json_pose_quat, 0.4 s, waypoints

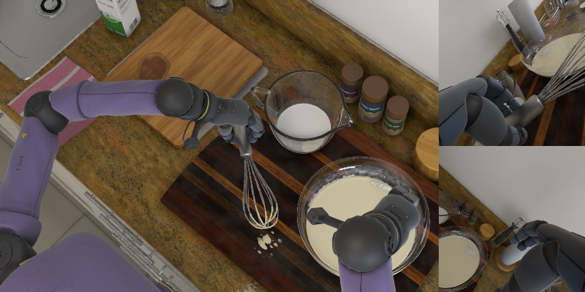R 511 -250 444, 0 0 -100, 100 0 0, 83, tips 17 -11 104, 26 92 107, 7 92 107. L 578 121 177, 4 -11 -99, -82 56 -9, 22, tips 17 -21 106, 26 -58 107, 7 -58 107. Camera 127 -393 1514, 27 36 -89, 68 -73 -9
{"right": {"position": [0.511, -0.250, 0.444], "rotation": [0.002, -0.708, -0.707, 0.001], "gripper": 0.083, "thumb": [0.017, -0.011, 0.104], "index": [0.026, 0.092, 0.107], "middle": [0.007, 0.092, 0.107]}, "left": {"position": [0.578, 0.121, 0.177], "rotation": [0.009, 0.463, -0.884, 0.058], "gripper": 0.022, "thumb": [0.017, -0.021, 0.106], "index": [0.026, -0.058, 0.107], "middle": [0.007, -0.058, 0.107]}}

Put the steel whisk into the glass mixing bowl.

{"left": {"position": [0.577, 0.119, 0.205], "rotation": [0.003, 0.470, -0.881, 0.056], "gripper": 0.008, "thumb": [0.017, -0.027, 0.104], "index": [0.026, -0.054, 0.105], "middle": [0.007, -0.055, 0.106]}}
